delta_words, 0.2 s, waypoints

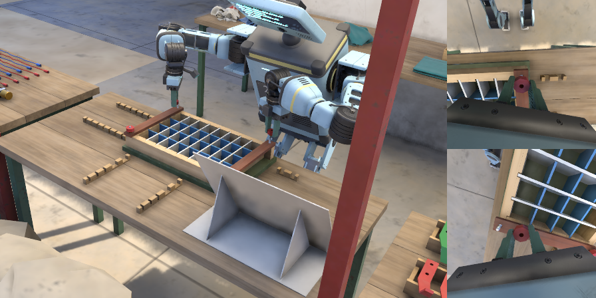R -151 846 1773, 0 100 0, -7 0 -100, 29. L 223 851 1572, 0 100 0, 62 0 -78, 29. Base. Camera 960, 3 51 86, 100 -5 0

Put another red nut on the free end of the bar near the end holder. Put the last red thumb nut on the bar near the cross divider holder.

R right 3 up 1 away 12 ccw 12 close 29 L right 0 close 29
